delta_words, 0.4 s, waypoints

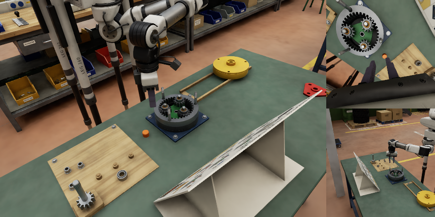R -71 445 596, -1 100 0, 11 0 -99, 29. Base. Camera 591, -5 63 78, 100 8 0

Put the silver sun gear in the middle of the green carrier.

R left 83 up 22 near 127 cw 1 B500500500
